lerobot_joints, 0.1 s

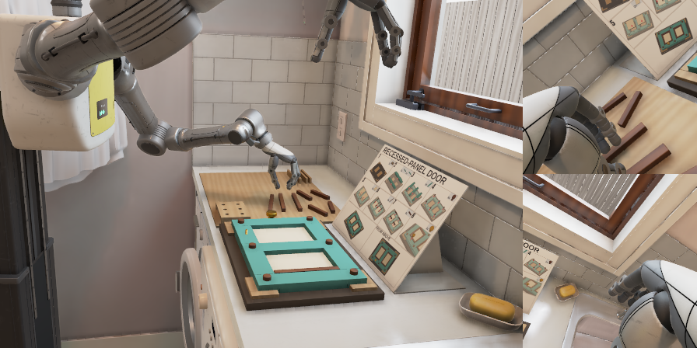R joints 79 74 -38 93 -104 95 -141, 626 -315 528, 0 0 -100, 99 -10 0, 104, tips 9 -10 133, 25 112 135, 7 113 135, -11 113 131. L joints 10 42 -18 113 26 -68 29, 602 357 83, 6 -1 -100, -99 8 -6, 20, tips 16 -32 134, 25 -68 135, 6 -69 135, -12 -69 131. Torso joints 915. Base. Camera 423 -1147 560, 7 96 -28, 100 -6 5
{"right_j1.pos": 79.1, "right_j2.pos": 74.3, "right_j3.pos": -37.7, "right_j4.pos": 93.5, "right_j5.pos": -104.3, "right_j6.pos": 95.5, "right_j7.pos": -140.7, "right_grip.pos": 100, "right_thumb_x.pos": 8.8, "right_thumb_y.pos": -9.9, "right_thumb_z.pos": 133.1, "right_index_x.pos": 24.9, "right_index_y.pos": 112.2, "right_index_z.pos": 134.9, "right_middle_x.pos": 6.5, "right_middle_y.pos": 112.7, "right_middle_z.pos": 135.3, "right_ring_x.pos": -11.4, "right_ring_y.pos": 113.1, "right_ring_z.pos": 131.3, "left_j1.pos": 9.8, "left_j2.pos": 41.7, "left_j3.pos": -17.6, "left_j4.pos": 113.4, "left_j5.pos": 25.7, "left_j6.pos": -67.9, "left_j7.pos": 28.8, "left_grip.pos": 19, "left_thumb_x.pos": 15.5, "left_thumb_y.pos": -32.1, "left_thumb_z.pos": 134.3, "left_index_x.pos": 25.3, "left_index_y.pos": -68.4, "left_index_z.pos": 135.4, "left_middle_x.pos": 6.3, "left_middle_y.pos": -68.5, "left_middle_z.pos": 135.2, "left_ring_x.pos": -11.7, "left_ring_y.pos": -68.8, "left_ring_z.pos": 131.1, "t1.pos": 914.7, "forward.pos": 0.0, "left.pos": 0.0, "turn_left.pos": 0.0}

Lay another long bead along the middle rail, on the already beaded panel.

{"right_j1.pos": 79.1, "right_j2.pos": 74.3, "right_j3.pos": -37.8, "right_j4.pos": 93.4, "right_j5.pos": -104.3, "right_j6.pos": 95.5, "right_j7.pos": -140.7, "right_grip.pos": 100, "right_thumb_x.pos": 8.8, "right_thumb_y.pos": -9.9, "right_thumb_z.pos": 133.1, "right_index_x.pos": 24.9, "right_index_y.pos": 112.2, "right_index_z.pos": 134.9, "right_middle_x.pos": 6.5, "right_middle_y.pos": 112.7, "right_middle_z.pos": 135.4, "right_ring_x.pos": -11.4, "right_ring_y.pos": 113.1, "right_ring_z.pos": 131.4, "left_j1.pos": 9.1, "left_j2.pos": 41.0, "left_j3.pos": -17.5, "left_j4.pos": 110.4, "left_j5.pos": 24.2, "left_j6.pos": -66.6, "left_j7.pos": 29.2, "left_grip.pos": 19, "left_thumb_x.pos": 15.2, "left_thumb_y.pos": -32.4, "left_thumb_z.pos": 134.2, "left_index_x.pos": 25.3, "left_index_y.pos": -68.4, "left_index_z.pos": 135.5, "left_middle_x.pos": 6.3, "left_middle_y.pos": -67.9, "left_middle_z.pos": 135.2, "left_ring_x.pos": -11.7, "left_ring_y.pos": -68.9, "left_ring_z.pos": 131.1, "t1.pos": 914.7, "forward.pos": 0.0, "left.pos": 0.0, "turn_left.pos": 0.0}
